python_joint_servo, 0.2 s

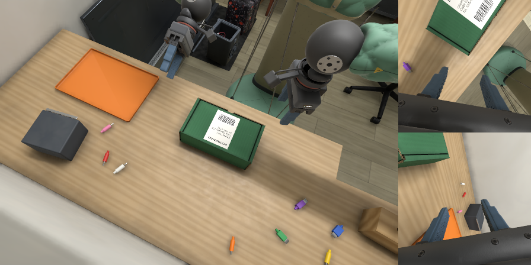R joints 49 69 -73 136 0 -59 -9, 677 -278 155, 90 11 -42, 41 5 91, 60. L joints 103 36 -110 120 93 -74 19, 634 59 192, 0 -1 -100, -89 -45 0, 60. Torso joints 739. Base. Camera 1015 2 677, -38 -17 -91, -52 85 6
right.servo_j([0.854, 1.213, -1.280, 2.371, -0.008, -1.031, -0.153])
right.gripper.move(0.060)
left.servo_j([1.797, 0.629, -1.918, 2.096, 1.618, -1.288, 0.329])
left.gripper.move(0.060)
torso.move(0.739)
base.move(0.000, 0.000, 0.000)

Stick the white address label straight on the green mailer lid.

right.servo_j([0.853, 1.213, -1.280, 2.370, -0.008, -1.029, -0.153])
left.servo_j([1.798, 0.626, -1.921, 2.094, 1.618, -1.295, 0.339])
